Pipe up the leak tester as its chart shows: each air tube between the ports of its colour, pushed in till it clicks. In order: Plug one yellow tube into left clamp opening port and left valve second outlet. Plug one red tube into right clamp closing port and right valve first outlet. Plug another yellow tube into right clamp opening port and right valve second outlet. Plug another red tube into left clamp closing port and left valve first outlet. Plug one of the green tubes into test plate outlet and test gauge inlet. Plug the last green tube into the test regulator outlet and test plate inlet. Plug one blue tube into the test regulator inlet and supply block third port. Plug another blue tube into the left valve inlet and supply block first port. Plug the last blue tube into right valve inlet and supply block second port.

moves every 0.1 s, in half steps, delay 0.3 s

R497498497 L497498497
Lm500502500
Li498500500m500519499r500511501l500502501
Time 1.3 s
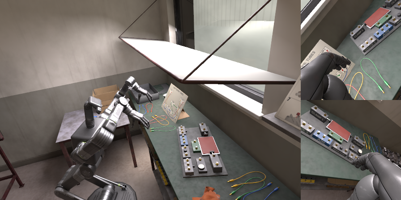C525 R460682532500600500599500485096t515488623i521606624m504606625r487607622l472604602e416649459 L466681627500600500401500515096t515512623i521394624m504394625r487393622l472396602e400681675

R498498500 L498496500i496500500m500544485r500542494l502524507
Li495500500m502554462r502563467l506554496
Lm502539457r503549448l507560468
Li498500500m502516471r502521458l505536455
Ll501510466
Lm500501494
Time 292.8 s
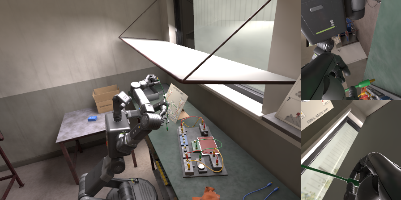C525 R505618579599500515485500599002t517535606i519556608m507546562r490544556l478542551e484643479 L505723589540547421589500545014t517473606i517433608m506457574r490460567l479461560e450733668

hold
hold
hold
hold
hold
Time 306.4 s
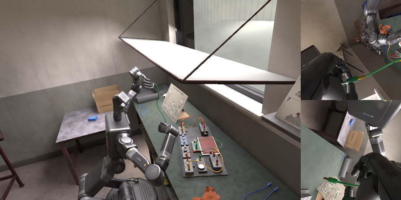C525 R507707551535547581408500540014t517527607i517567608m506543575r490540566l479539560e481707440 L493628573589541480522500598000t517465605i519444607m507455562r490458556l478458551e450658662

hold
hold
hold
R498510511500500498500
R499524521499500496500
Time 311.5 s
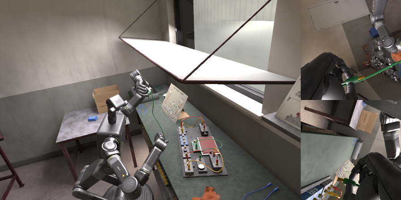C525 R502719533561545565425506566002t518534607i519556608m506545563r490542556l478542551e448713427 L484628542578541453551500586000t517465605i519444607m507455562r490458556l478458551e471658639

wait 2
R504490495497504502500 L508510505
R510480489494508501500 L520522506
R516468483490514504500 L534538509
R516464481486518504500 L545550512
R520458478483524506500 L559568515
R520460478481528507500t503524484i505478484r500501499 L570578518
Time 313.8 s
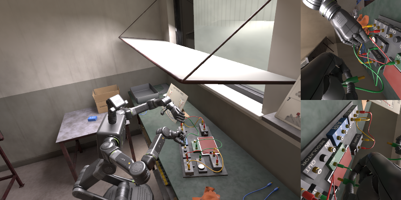C525 R539721515570567475526508596002t518533608i519555609m506544563r490543556l478542551e462698437 L548701553579560486513506599000t517465605i519444607m507455562r490458556l478458551e481700646

R502526499506510499500 L548588494507496507500
R498512501 L533576496504498502500
R497502502502502499500 L520562497
L509544499
L502532499
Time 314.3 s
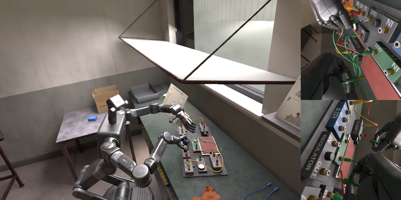C525 R542729514567568471539501592002t518533608i519555609m506544563r490543556l478542551e463703438 L563722552573568496505500600000t517465605i519444607m507455562r490458556l478458551e485705638

hold
L498506501
hold
hold
Lt505480487r500499500
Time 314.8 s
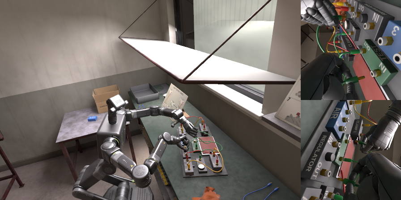C525 R542729514567568471540500592002t518533608i519555609m506544563r490543556l478542551e463704438 L565732552573568497504500600000t517465605i519444607m507455562r490458556l478458551e485711636

hold
L497494499
hold
hold
hold
R492506505
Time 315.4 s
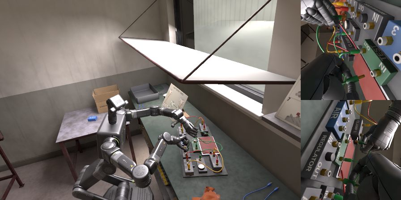C525 R542729514567568471540500592002t518533608i519555609m506544563r490543556l478542551e463704438 L565731552573568497504500600000t519465605i519444607m507455562r490457556l478458551e485711636

R487514510
R487518510
R491516508
hold
hold
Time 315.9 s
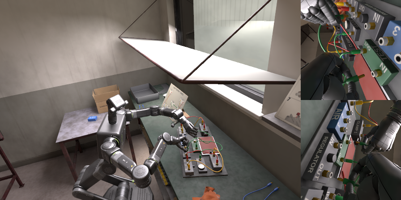C525 R540731515567568471540500592002t518533608i519555609m506544563r490543556l478542551e463705438 L565731552573568497504500600000t519465605i519444607m507455562r490457556l478458551e485711636

Lt502480488
hold
hold
hold
hold
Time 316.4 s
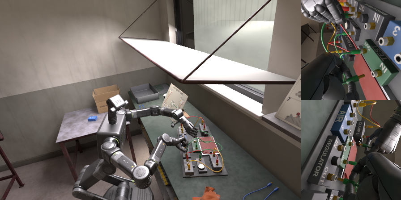C525 R540733515567568471540500592002t518533608i519555609m506544563r490543556l478542551e463706438 L565731552573568497504500600000t519465605i519444607m507455562r490457556l478458551e485711636

R497498499
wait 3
R500502500
R500506500
R500508500
R498508501
R496506500
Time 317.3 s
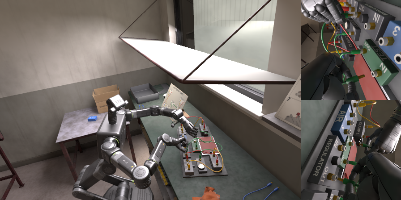C525 R540734515567568471540500592002t518533608i519555609m506544563r490543556l478542551e463706438 L565731552573568497504500600000t519465605i519444607m507455562r490457556l478458551e485711636

R492502503
R491502501
R491504501
R491506501
R489506502
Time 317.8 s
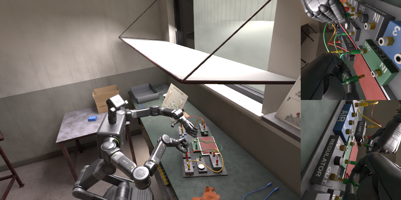C525 R539735515568568471540500592002t518533608i518555609m506544563r490543556l478542551e463707438 L565731552573568497504500600000t519465605i519444607m507455562r490457556l478458551e485711636

R491506501
hold
Lt501480488i504520486
hold
hold
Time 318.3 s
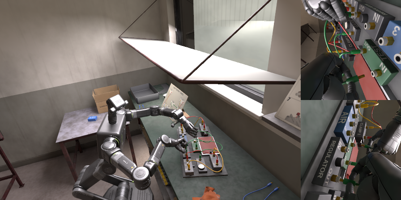C525 R538735516568568471539499592001t518534608i518556609m506544563r490543556l478542551e462707438 L565731552573568497504500600000t519465605i519444607m507455562r490457556l478458551e485711636

hold
hold
R492502498
R489500497
R491506496
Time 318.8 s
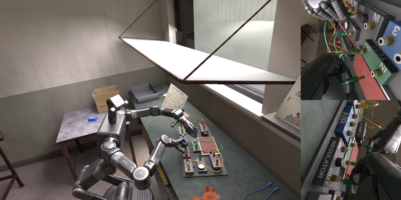C525 R538735516568568471539499592001t518534608i518556609m506544563r490543556l478542551e462707438 L565731552573568497504500600000t517464605i519444607m507455562r490457556l478458551e485711636

R492514498t503524483i506477482
R492522495
R492530495
R494534494
R492536495
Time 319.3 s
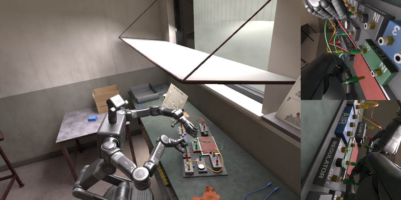C525 R538736516568567472539499592001t517535608i518556610m506544563r490543556l478542551e462708437 L565731552573568497504500600000t517464605i519444607m507455562r490457556l478458551e485711636

R495532496
hold
R495522496
R495514496
hold
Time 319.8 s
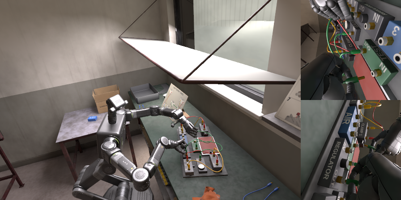C525 R538739516568567472539499592000t514536606i518558611m506544563r490543556l478542551e461710437 L565731552573568497504500600000t517464605i519444607m507455562r490457556l478458551e485711636

hold
R496508498
R497500499e504490502
R498496501
R500494500
hold
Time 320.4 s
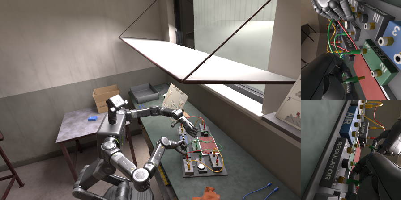C525 R538740516568568472539499592000t514536606i518558611m506544563r490543556l478542551e461710437 L565731552573568497504500600000t517464605i519444607m507455562r490457556l478458551e485711636

R497498499t506522486i506476482
Rt504516490i504482486m500500502r500499502l500499501
Rt503503497i501497494m500499507r500499504l501499503
Rt502493501i499508497m500498508r500498508l501498507
Rt502491501i499510497m500498505r500499506l501499505
Rt501490502i499510499m500499504r500499504
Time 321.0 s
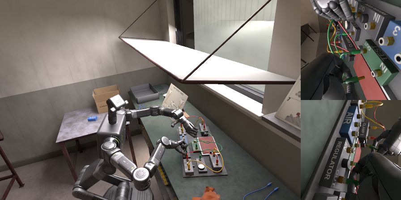C525 R538739516567568471540500592000t515536606i518557611m506544563r490542556l478541551e462709437 L565731552573568497504500600000t517464605i519444607m507455562r490457556l478458551e485711636

Rt500496500i499504500m500500502r500500504l500500502
Rm500502503r500500505
Ri500499500r500500505l500500502
Ri500499500m500501501r500500504
hold
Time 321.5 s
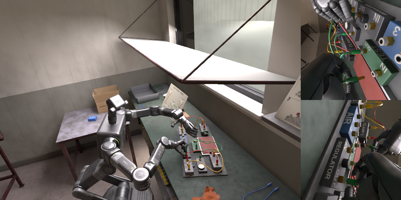C525 R538739515567568471540500592014t517526607i517568607m506542572r490540564l479540557e462709437 L565731552573568497504500600000t517464605i519444607m507455562r490457556l478458551e485711636

Rl500499501
Lt504481489i504520486
hold
Rr500501500
L498500501
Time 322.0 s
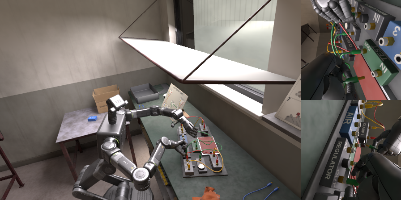C525 R538739515567568471540500592014t517526607i517567607m506544574r490540569l478539560e462709437 L565731552573568497504500600000t517464605i519444607m507455562r490457556l478458551e485711636

Rr500501499 L497508499
L498518497
Rr500500499 L498522497
L499520498
L498512501
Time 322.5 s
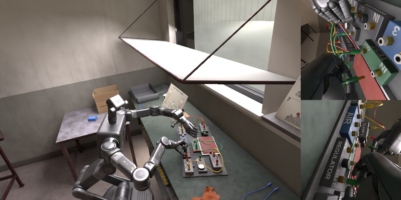C525 R538739515567568471540500592014t517527607i517567607m506544574r490540567l478539560e462709437 L565732551573568497504500600000t517465605i519444607m507455562r490457556l478458551e485712636

Rr499500500
hold
hold
Rr500501500 L500502500
L503506498
